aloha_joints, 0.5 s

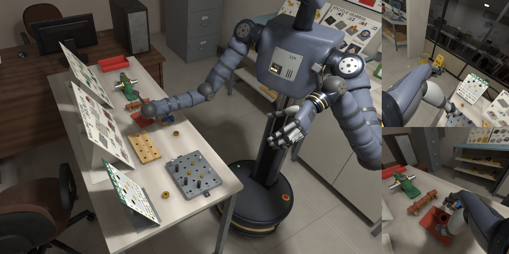R joints 32 11 13 61 -48 -114 158, 463 -529 69, 6 -64 -77, -99 -10 0, 56, tips 15 11 124, 24 82 126, 7 83 125, -10 40 66, -22 39 60. L joints 43 42 -18 137 40 -90 102, 517 165 436, 46 -69 -56, -84 -55 -1, 96, tips 15 12 123, 21 -106 124, 4 -106 125, -13 -107 122, -28 -104 102. Torso joints 820. Camera 1145 386 995, -56 -48 -68, -68 74 3
[0.759, 0.739, -0.309, 2.386, 0.701, -1.578, 1.785, 1.00, 0.015, 0.012, 0.123, 0.021, -0.106, 0.124, 0.004, -0.106, 0.125, -0.013, -0.107, 0.122, -0.028, -0.104, 0.102, 0.552, 0.193, 0.226, 1.064, -0.840, -1.990, 2.761, 0.59, 0.015, 0.011, 0.124, 0.024, 0.082, 0.126, 0.007, 0.083, 0.125, -0.010, 0.040, 0.066, -0.022, 0.039, 0.060, 0.820]

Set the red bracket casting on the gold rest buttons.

[0.759, 0.739, -0.309, 2.385, 0.701, -1.578, 1.784, 1.00, 0.015, 0.012, 0.123, 0.021, -0.106, 0.124, 0.004, -0.106, 0.125, -0.013, -0.107, 0.122, -0.028, -0.104, 0.102, 0.555, 0.191, 0.231, 1.036, -0.835, -1.970, 2.780, 0.59, 0.015, 0.011, 0.124, 0.024, 0.082, 0.126, 0.007, 0.083, 0.125, -0.010, 0.040, 0.065, -0.021, 0.039, 0.060, 0.820]
